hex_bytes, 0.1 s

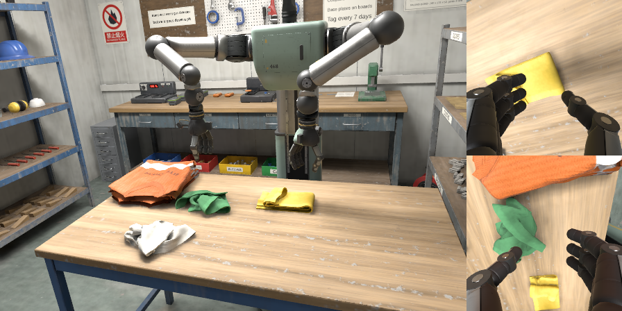R -167 464 1378, 0 100 0, 33 0 94, 65, tips 0 -42 145, 23 40 146, 0 40 146, -23 40 146. L 232 496 1242, -3 100 1, 72 3 -70, 51, tips 0 35 145, 23 -34 146, 0 -34 147, -23 -34 147. Base. Camera 1449, -3 33 94, 100 8 0

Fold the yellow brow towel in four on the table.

8008008008008008007CA8008008008008008008008008008008008007AE7E687282A7E1776A8F8007E4800800800800800815800800815800800800800
